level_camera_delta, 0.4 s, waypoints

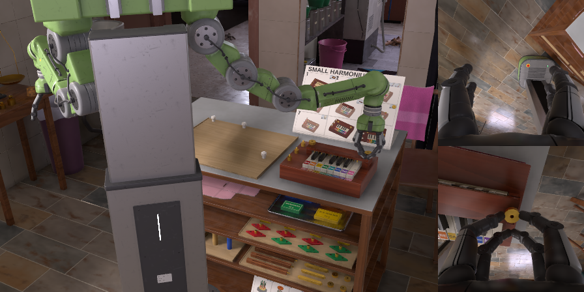R 494 820 1523, -2 100 -7, 94 0 -33, 20, tips 18 -16 146, 18 20 146, -18 5 146, -18 -6 146. L -649 704 1703, 0 100 0, 99 0 16, 126, tips 18 74 147, 18 -74 147, -18 -74 147, -18 74 147. Base. Camera 1715, -2 45 89, 100 4 0

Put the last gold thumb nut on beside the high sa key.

R511498499501428500502t500499500i500501500m500501500r500499500 L500500500500500500500 B500501500
